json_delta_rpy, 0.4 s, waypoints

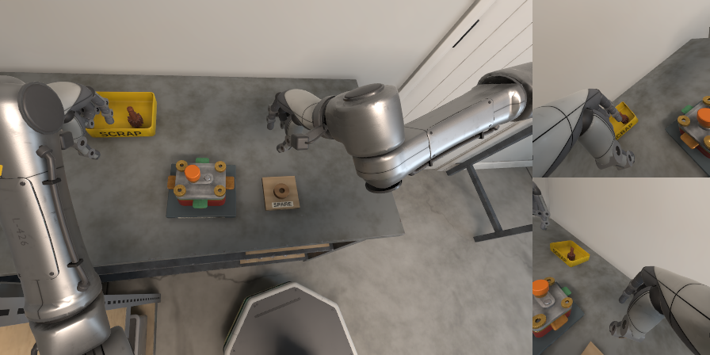R 581 25 1048, 3 17 -99, 100 2 3, 23, tips 14 24 134, 16 78 136, 7 47 80, -11 44 71. L 661 347 1048, -3 -10 -99, -92 39 -1, 39, tips 12 -13 134, 16 -89 136, 6 -47 80, -11 -43 71. Base. Camera 329 208 1506, 33 -26 -91, -33 -93 15

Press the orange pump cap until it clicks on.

{"done": true}
